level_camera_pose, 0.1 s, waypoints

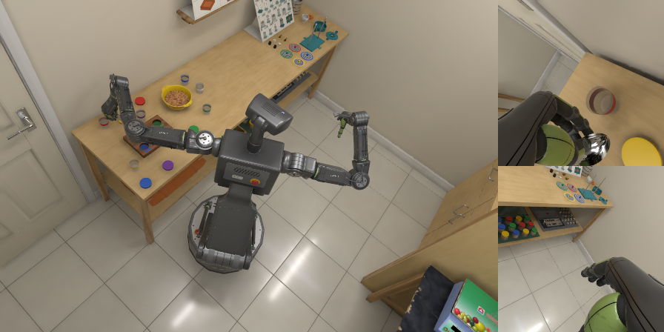R 709 1254 1094, 0 100 0, 17 0 99, 96, tips 15 -12 123, 21 106 124, 4 106 125, -13 107 122, -28 104 102. L -469 1458 1159, 22 97 -1, 83 -18 53, 0, tips 15 -43 124, 24 -53 125, 4 -52 126, -10 -42 57, -22 -42 51. Base. Camera 1551, 15 83 53, 98 -18 0
R677814524500600500517500599096t500500500i500500500m500500500r500500500l500500500 L383865540522597499583482553000t500500500i500500500m500500500r500500500l500500500 B500500500

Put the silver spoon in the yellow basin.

L398865552530595491589476539000t503471486i496513495m501515491r500499499
